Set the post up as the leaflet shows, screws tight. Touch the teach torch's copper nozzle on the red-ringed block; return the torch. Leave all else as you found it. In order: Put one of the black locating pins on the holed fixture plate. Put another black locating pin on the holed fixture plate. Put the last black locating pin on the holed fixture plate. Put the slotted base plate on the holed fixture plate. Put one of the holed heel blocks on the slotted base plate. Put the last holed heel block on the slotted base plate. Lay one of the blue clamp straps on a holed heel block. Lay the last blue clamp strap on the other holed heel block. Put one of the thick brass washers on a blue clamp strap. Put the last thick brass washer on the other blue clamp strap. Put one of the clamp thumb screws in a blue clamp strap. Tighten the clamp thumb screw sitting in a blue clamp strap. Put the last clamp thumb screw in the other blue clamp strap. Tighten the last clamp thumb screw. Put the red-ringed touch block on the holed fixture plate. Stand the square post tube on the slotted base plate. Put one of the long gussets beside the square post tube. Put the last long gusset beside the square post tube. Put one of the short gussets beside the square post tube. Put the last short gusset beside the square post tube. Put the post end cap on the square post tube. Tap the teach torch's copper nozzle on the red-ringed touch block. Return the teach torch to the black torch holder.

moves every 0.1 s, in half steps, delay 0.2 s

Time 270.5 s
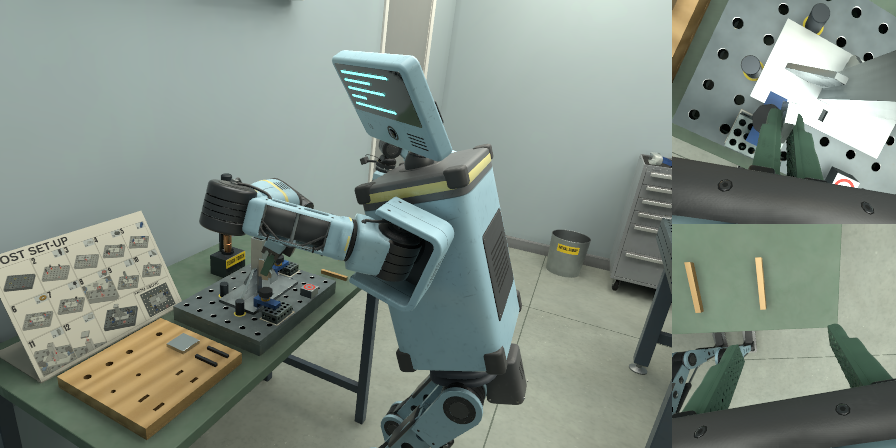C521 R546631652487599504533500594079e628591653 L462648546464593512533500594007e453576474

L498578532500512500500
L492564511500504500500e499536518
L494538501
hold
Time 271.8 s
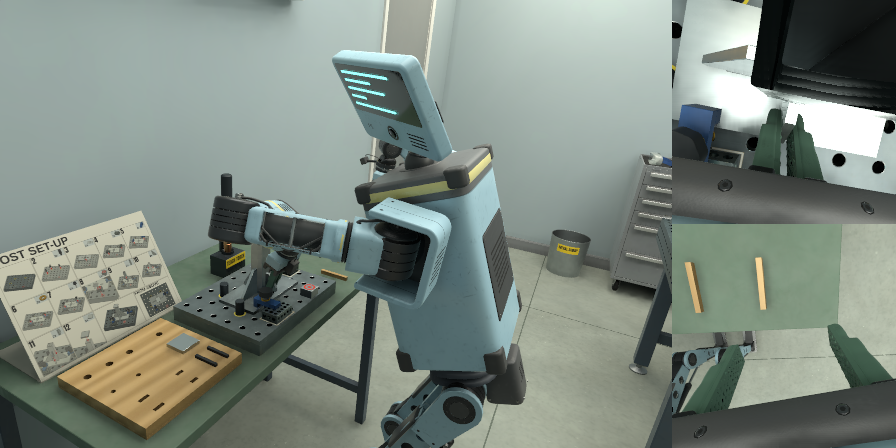C521 R546631652487599504533500594079e628591653 L462667557466592518548500588007e452588482

L500512500
L500514500
L500510500
L500508500
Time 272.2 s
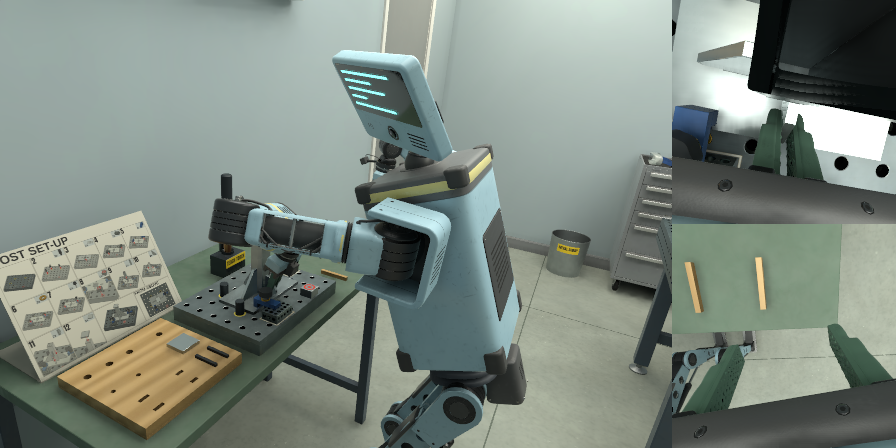C521 R546631652487599504533500594079e628591653 L462669557466592518548500588007e452590482

L500510500
L500500500
hold
hold
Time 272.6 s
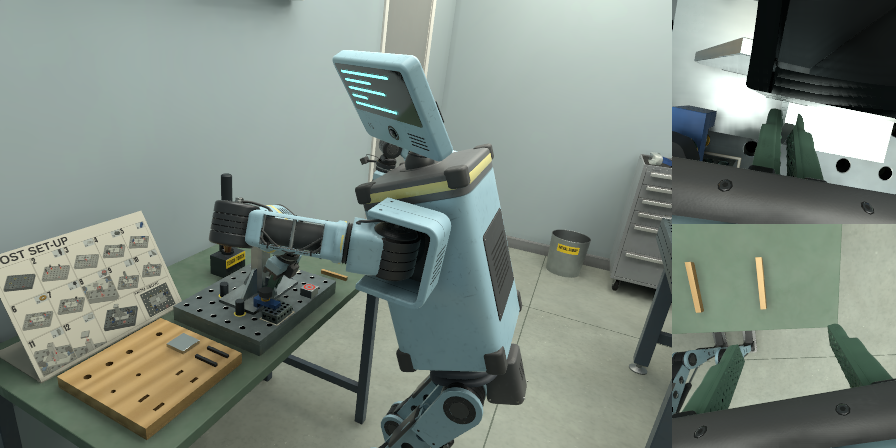C521 R546631652487599504533500594079e628591653 L462669557466592518548500588007e452590482

hold
hold
hold
L500500500500500500512
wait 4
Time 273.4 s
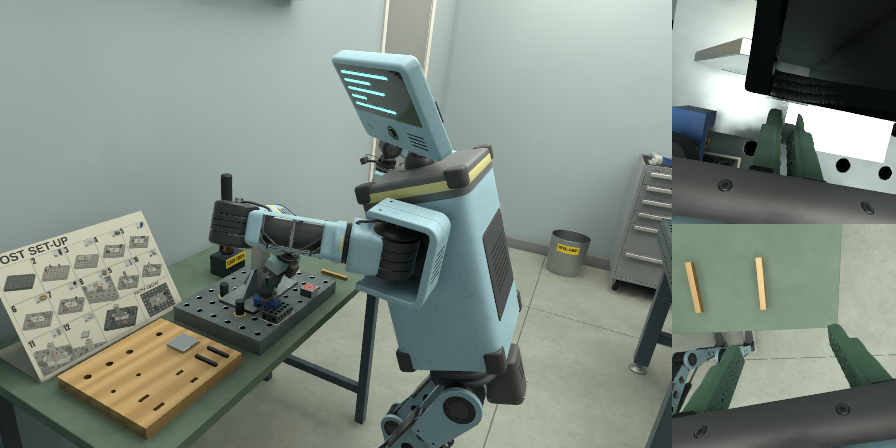C521 R546631652487599504533500594079e628591653 L462669557466592518548500588007e452590482

hold
L498488500
L498462500
L499436494500500498500
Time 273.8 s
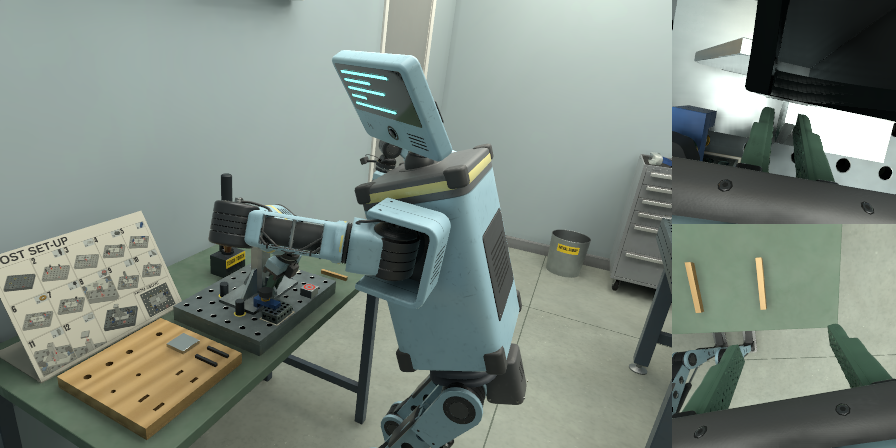C521 R546631652487599504533500594079e628591653 L462668557466592518548500588019e452590482

L502420482497500494500e500448470
L502428458495500491508
L501462423495500491500
L502494397493500491511
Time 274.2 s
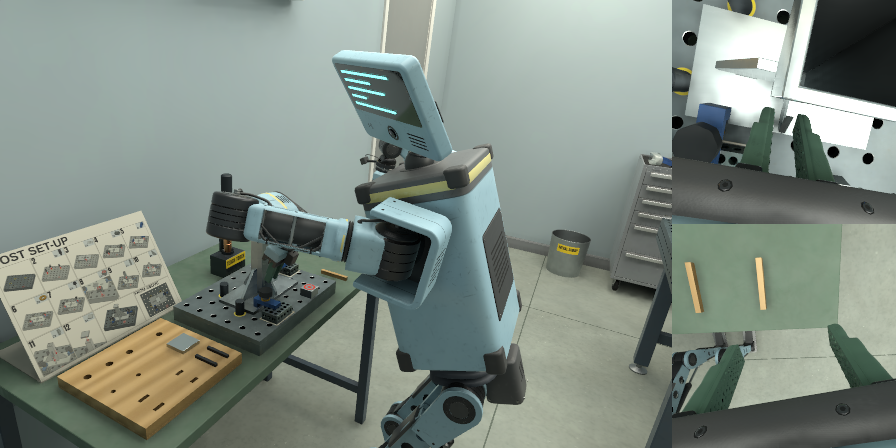C521 R546631652487599504533500594079e628591653 L462653553470594517548500588022e452580475

L501506389493500491500e501500393
L501510389495500491507e511502394
L501510391495498491500e518508389
L490510396493498489508e526512388
